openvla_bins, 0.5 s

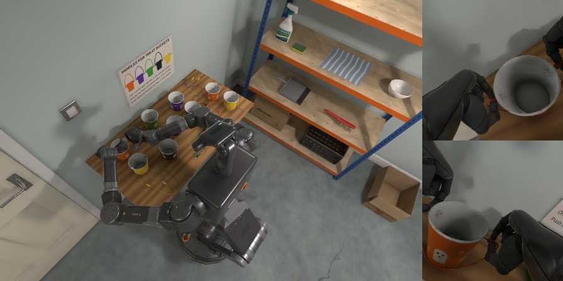R -494 -3 1453, -47 39 79, -71 -70 -7, 0, tips 18 36 107, 19 54 108, 6 45 63, -10 43 56, -22 42 51. L -582 92 1390, -2 47 88, 80 54 -27, 0, tips 18 -36 106, 19 -54 108, 6 -45 63, -10 -43 56, -22 -42 51. Base. Camera 2143, 7 -52 -85

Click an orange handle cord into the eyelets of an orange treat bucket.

126 130 127 128 128 128 0 128 128 128 128 128 128 128 128 128 128 128 128 128 128 128 128 128 128 128 128 128 0 128 128 128 128 128 128 128 128 128 128 128 128 128 128 128 128 128 128
